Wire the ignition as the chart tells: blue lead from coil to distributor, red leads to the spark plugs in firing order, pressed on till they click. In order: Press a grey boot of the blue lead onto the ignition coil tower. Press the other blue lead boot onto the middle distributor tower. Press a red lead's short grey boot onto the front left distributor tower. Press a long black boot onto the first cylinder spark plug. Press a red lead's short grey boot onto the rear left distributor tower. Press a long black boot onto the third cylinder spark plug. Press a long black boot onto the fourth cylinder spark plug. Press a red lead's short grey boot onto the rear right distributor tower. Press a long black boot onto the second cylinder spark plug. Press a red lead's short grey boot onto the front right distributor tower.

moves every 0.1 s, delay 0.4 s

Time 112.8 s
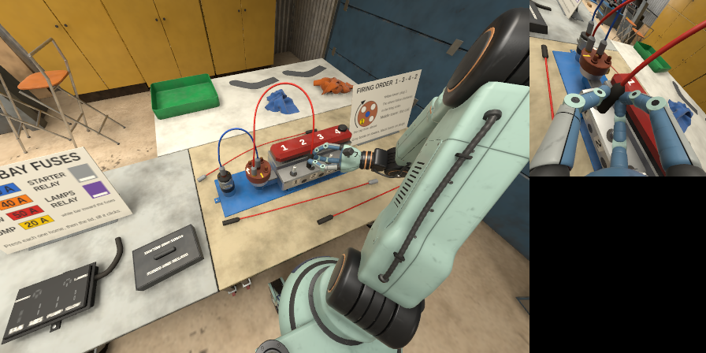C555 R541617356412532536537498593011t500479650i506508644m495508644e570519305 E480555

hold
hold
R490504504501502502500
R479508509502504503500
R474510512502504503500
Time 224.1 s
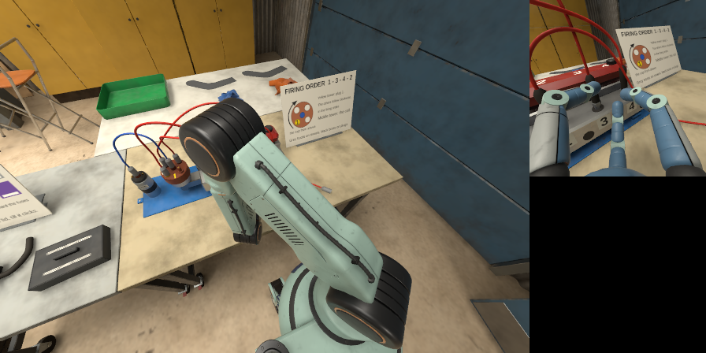C555 R499631354523499597577562482026t500464647i512506647m488507647e480546302 E480555

R518502499509511512500
R518501499509510512500
R518501499509510511500
R518502499509511511500
R517502499509510512500
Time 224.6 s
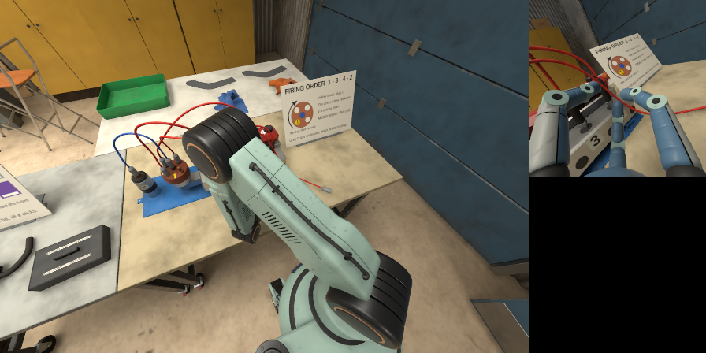C555 R509631353544490589556580481026t500464647i512506647m488507647e479551306 E480555

R517501499509510512500
R517501499509511511500
R517501499510511511500
R518502499510510511500
R517502499509510512500
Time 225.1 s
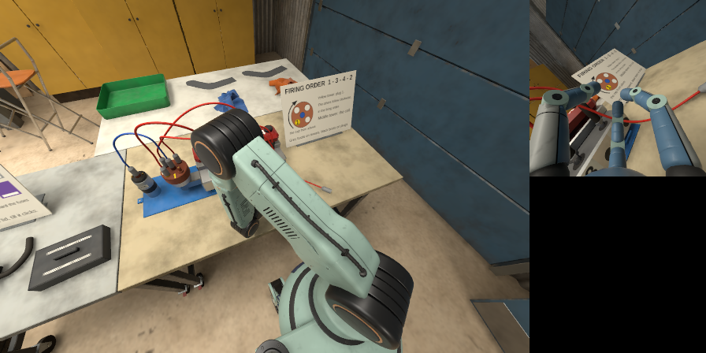C555 R520632352563487577534593488026t500464647i512506647m488507647e481553310 E480555

R517502499509510512500
R517501500510510511500
R517502500510511511500
R517502500509511511500
R517502500509510511500
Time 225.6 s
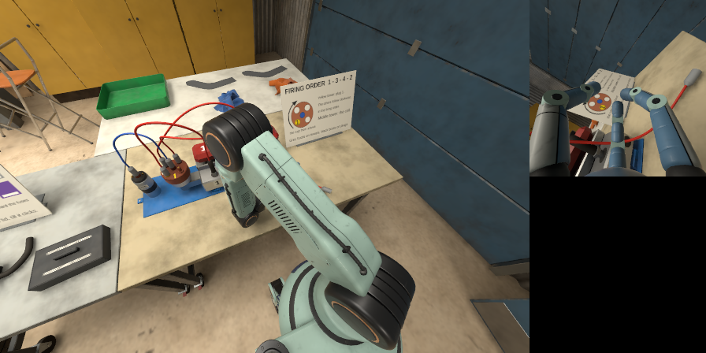C555 R530633351579490560511599502026t500464647i512506647m488507647e485552314 E480555

R516502500510510511500
R516502500510511511500
R516502500510511511500
R516502500510510511500
R515502501510510511500
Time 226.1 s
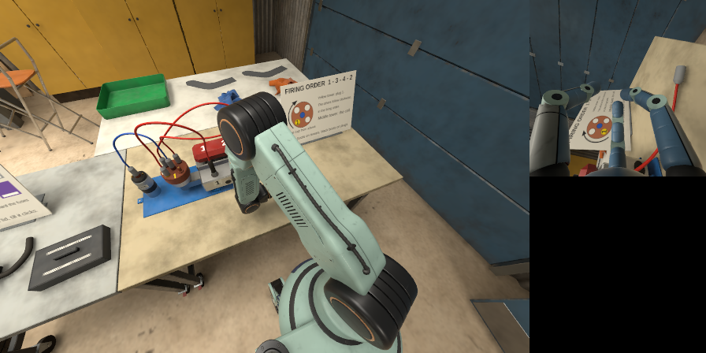C555 R540634350591498542492598520026t500464647i512506647m488507647e492548318 E480555

R515502501510511511500
R515502501510511511500
R514502502510510511500
R515503502510511511500
R515502502509511511500
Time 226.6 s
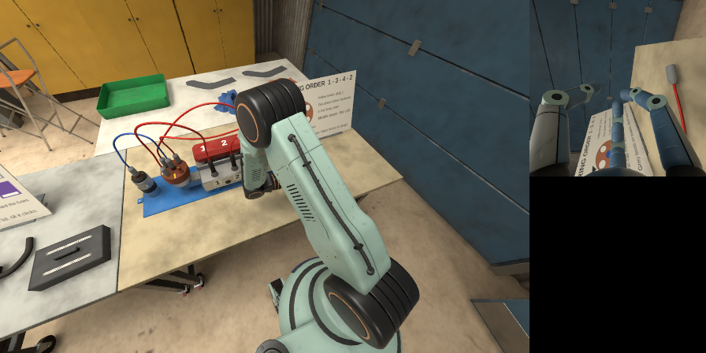C555 R548636350597512523479588542026t500464647i512506647m488507647e501543320 E480555

R514502503510511511500
R513502503510511510500
R512503503510511510500
R512503504510511510500
R512503504510511510500
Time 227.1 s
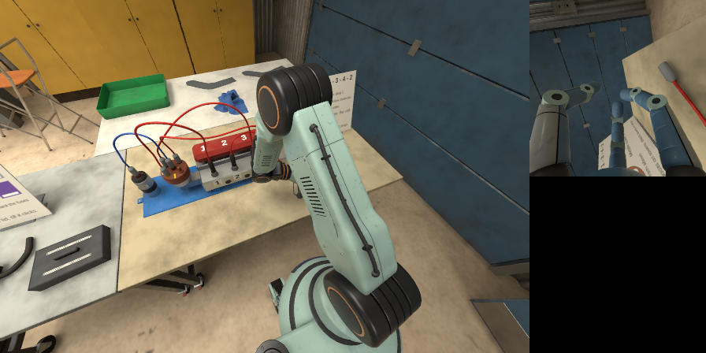C555 R556638351595529507473573563026t500464647i512506647m488507647e511537321 E480555

R511502505510511510500
R510502506510512510500
R509502507510512510500
R509503507510512510500
R509503507510511510500
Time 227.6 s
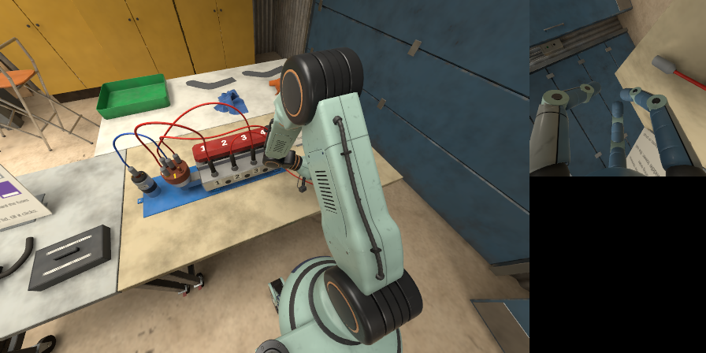C555 R563640352588546494477554581026t500464647i512506647m488507647e521532320 E480555

R509502508510512510500
R508502508509512510500
R507503509510512510500
R507503509510512510500
R507503509510512510500
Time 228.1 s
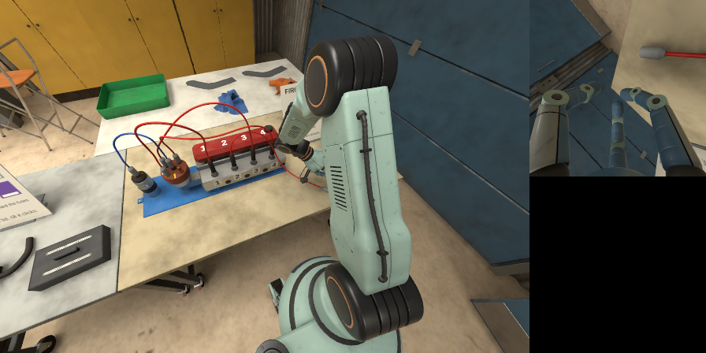C555 R567642356575564486489534593026t500464647i512506647m488507647e529528319 E480555

R507503509510512510500
R506502509509512509500
R506502509509512509500
R505502509509511508500
R505502507508509507500
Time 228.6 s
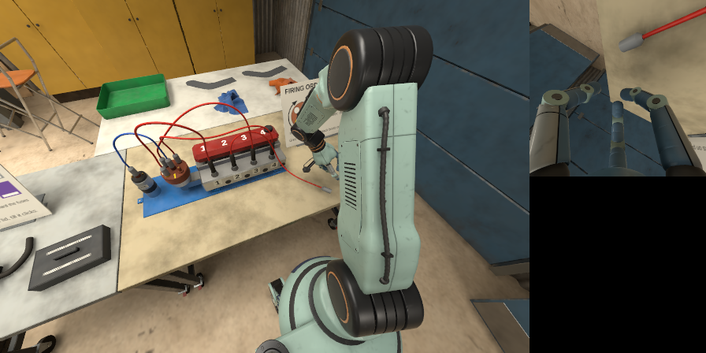C555 R571644361556581483510514599026t500464647i512506647m488507647e537525318 E480555

R504502506506507506500
R503501505504506505500
R502500503503503503500
R500500500
R500500499500500500500
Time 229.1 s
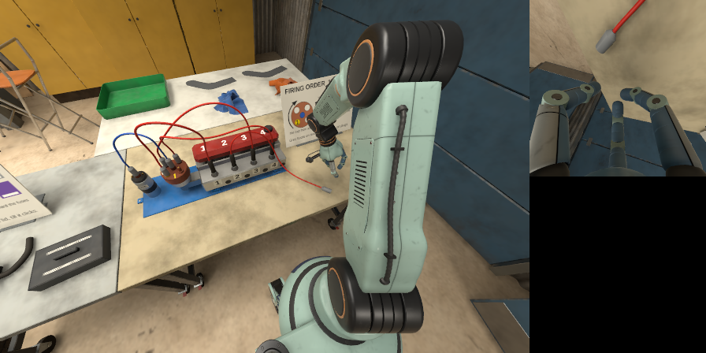C555 R573645366542590486527502596026t500464647i512506647m488507647e543524317 E480555

R500500500
hold
hold
R491513489499505498500
R483526478499510496500
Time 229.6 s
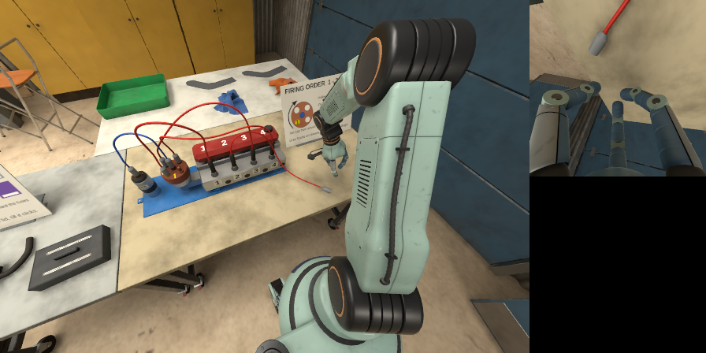C555 R573645367539591487531500595026t500464647i512506647m488507647e544523316 E480555

R482528476498511495500
R484524478498510496500
R491514486499506497500
R497505495
R499501499
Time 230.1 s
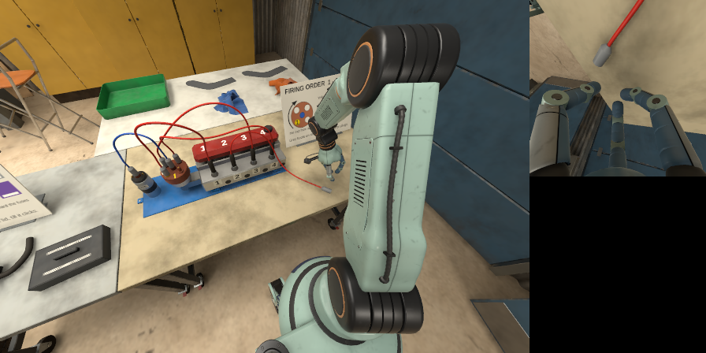C555 R569652360541590482540500592026t500464647i512506647m488507647e541527320 E480555

hold
R500500500
hold
R500501500500500501500
R501505501501501502500
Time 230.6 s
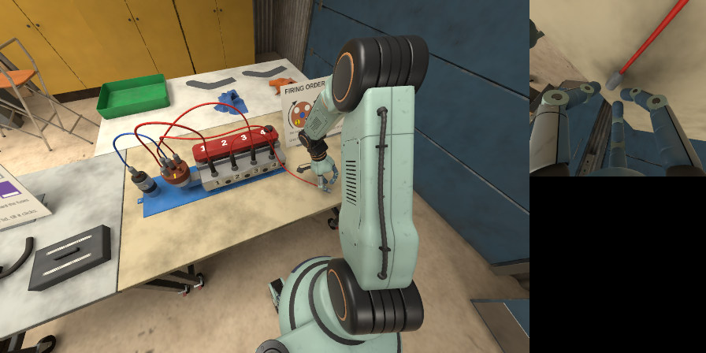C555 R565658355542588478546500589026t500464647i512506647m488507647e539529322 E480555

R501510501502501503500
R500516500502501503500
R500518500501501502500
R500514500
R499509499
R499505499
Ri505502502
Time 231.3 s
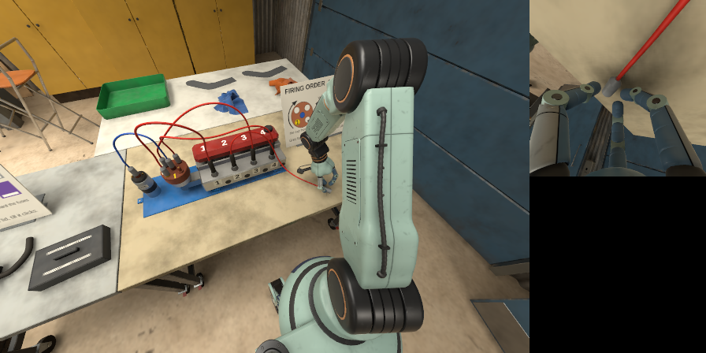C555 R565663355538590479548500588026t500464647i512506647m488507647e540532325 E480555

Ri509502504
Rt500501500i512503505
Rt500511500i497495499m508495498
Rt500513502i490490493m514492491
hold
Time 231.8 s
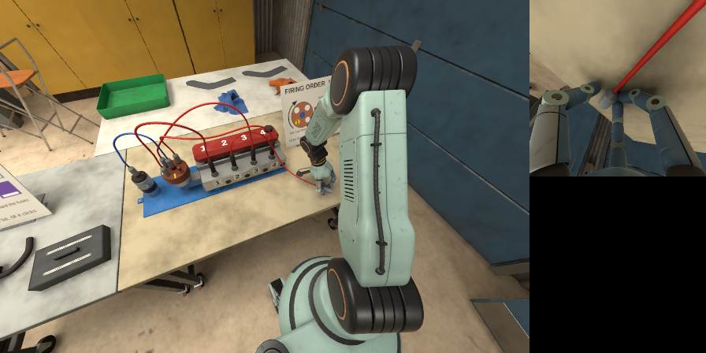C555 R565666355538590479548500588024t500464647i508506645m488507647e540533326 E480555

Ri491493494m508495493
hold
R502504500501500500500
hold
R501504500
hold
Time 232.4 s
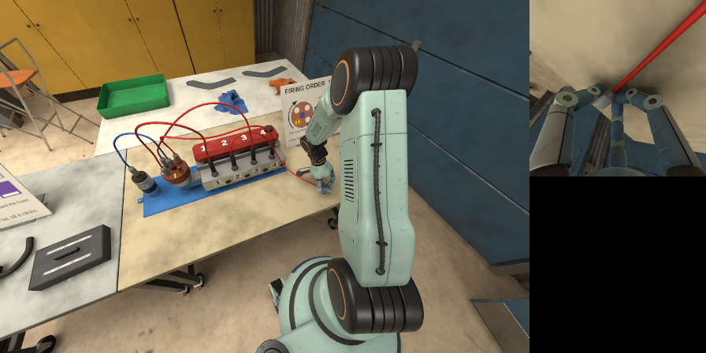C555 R565666355538590478548501588011t500471650i506501643m494503643e540533326 E480555

hold
R501503500
R501502500
hold
R501502500
hold
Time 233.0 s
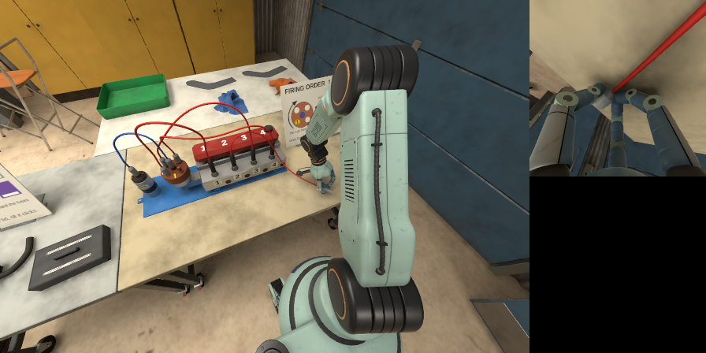C555 R565666355537590478548501588011t500471650i506501643m494502643e540533326 E480555

hold
Rt500518497i492497495
Rt500523494i492498495
hold
Ri492495494
Ri488490491
R501502501m513488491
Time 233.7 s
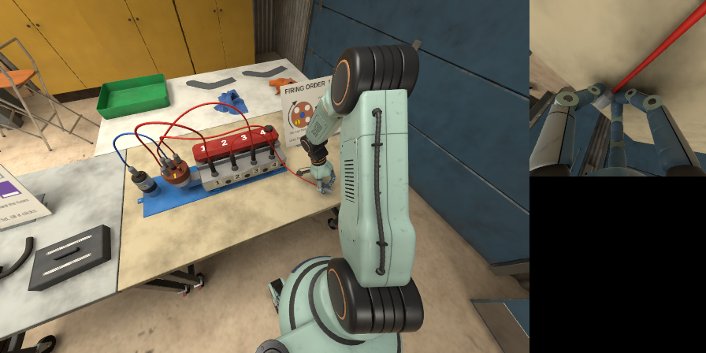C555 R565665355537590478548501588011t500473650i505502643m494503644e540533326 E480555

Rm513488490
hold
hold
R501491500
R500478500502500501500
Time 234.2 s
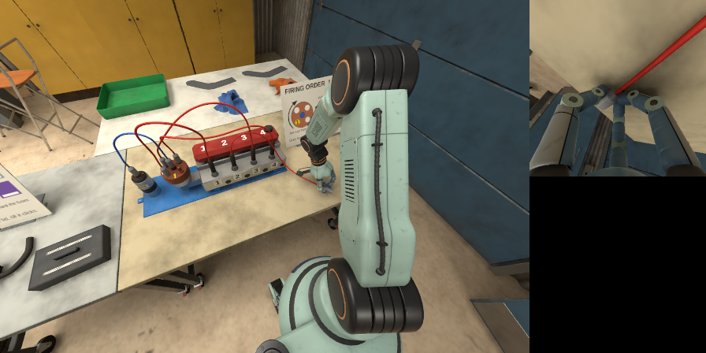C555 R565665355537590478548501588010t500476650i505505643m493506644e540533326 E480555

R499467497503500504500
R498462494504500507500
R496463491507500511500
R493465489510500514500
R490467486510501514500
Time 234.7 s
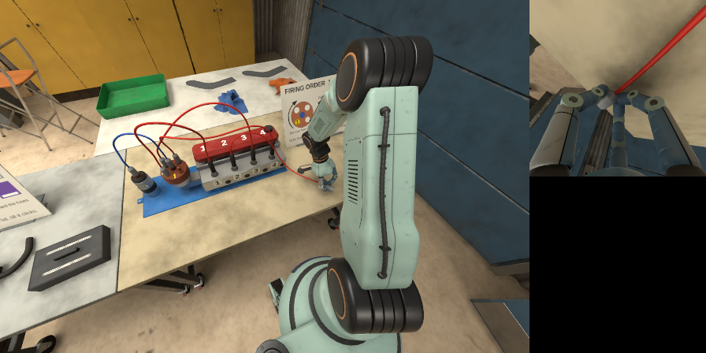C555 R565657355535592481548500588010t500476650i505505643m493506644e541526319 E480555

R485466485511501515500
R478467483511501515500
R471467482510502514500
R465470482508504513500
R460472482507504512500
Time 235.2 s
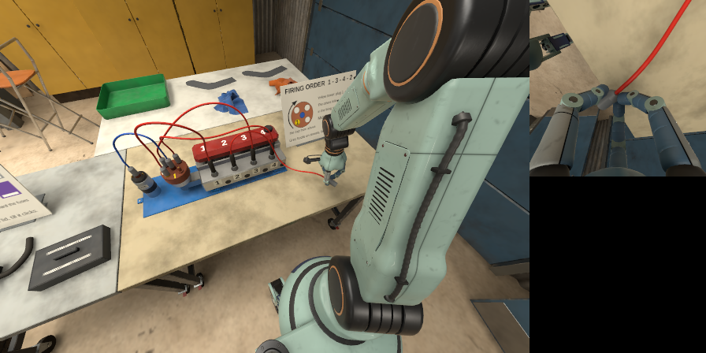C555 R559638349512599499549495587010t500476650i505505643m493506644e544508294 E480555

R457476482505504511500
R456478483504504511500
R455479483503504511500
R453480483503505511500
R453482484503505510500
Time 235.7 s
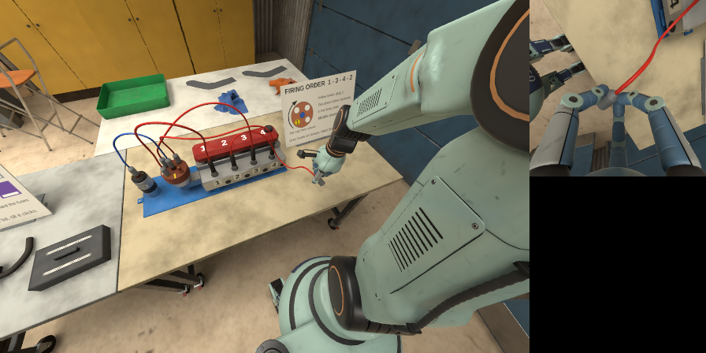C555 R537620339489598516557493582010t500476650i505505643m493506644e541500267 E480555

R453483486502504510500
R452484487502503511500
R451485488503503511500
R450487490504504511500
R448490493505504511500
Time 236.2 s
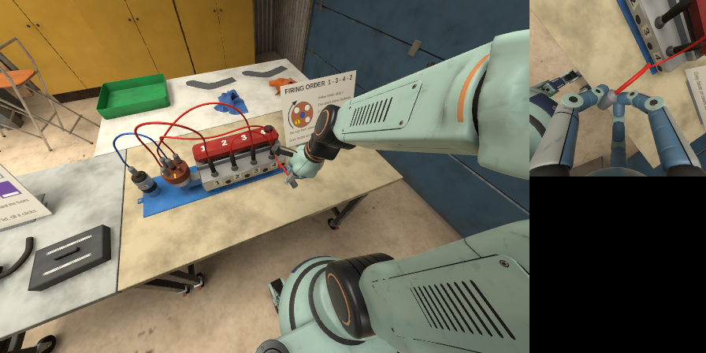C555 R514611331475594523564498577010t500476650i505505643m493506644e544499249 E480555

R447494497505503511500
R447497500506502511500
R446501504508502511500
R447505506509503510500
R447507507510503509500
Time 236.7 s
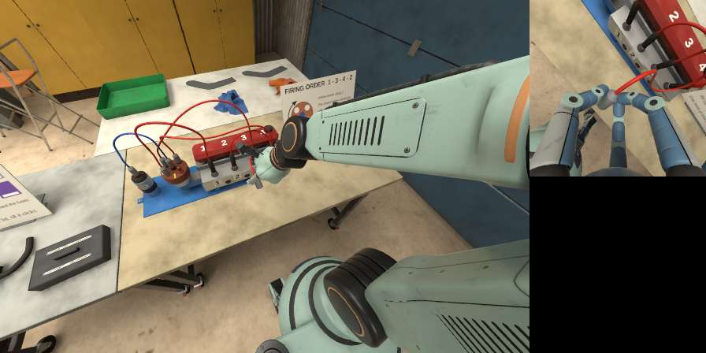C555 R487604328460585534569504572010t500476650i505505643m493506644e550499248 E480555

R449508508510502509500
R450510509511502509500
R450512510512501510500
R453514512512501510500
R456515513511501509500
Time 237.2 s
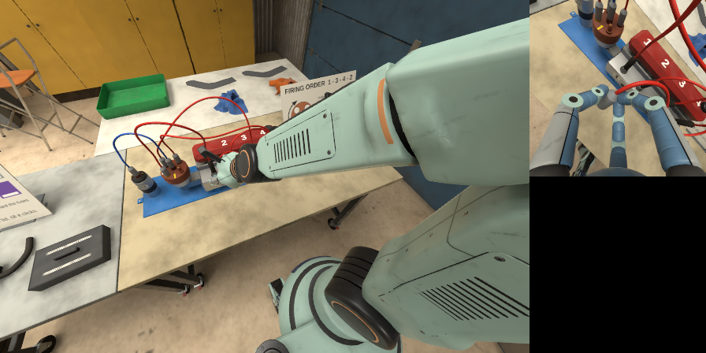C555 R460607332449571549572504569010t500476650i505505643m493506644e539500264 E480555

R461514512510501508500
R466514511510500508500
R472512508508500507500
R479510506506500505500
R488506503504500503500
